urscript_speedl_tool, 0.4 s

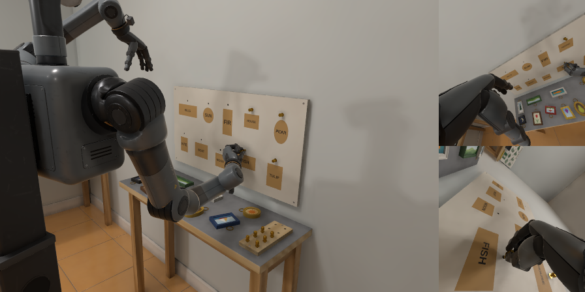R 102 357 1216, 65 -6 75, -72 -36 59, 0, tips 17 40 123, 24 57 124, 6 55 124, -14 43 56. L -314 11 1174, 0 100 0, -48 0 -88, 96, tips 17 13 122, 29 -106 123, 6 -107 125, -18 -107 121. Base. Camera 596, 1 26 96, 100 -2 0

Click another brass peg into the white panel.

speedl(in_tool([0.004, -0.005, -0.014, 0.00, 0.00, 0.00]), a=5) # right
rq_move(255) # right
set_thumb([-0.004, -0.022, 0.019]) # right
set_index([0.001, 0.011, 0.006]) # right
set_middle([0.000, 0.011, 0.008]) # right
set_ring([0.000, 0.000, 0.000]) # right
speedl(in_tool([0.000, 0.000, 0.000, 0.00, 0.00, 0.00]), a=5) # left
rq_move(0) # left
set_thumb([0.000, 0.000, 0.000]) # left
set_index([0.000, 0.000, 0.000]) # left
set_middle([0.000, 0.000, 0.000]) # left
set_ring([0.000, 0.000, 0.000]) # left
set_base([0.001, 0.000, 0.001])
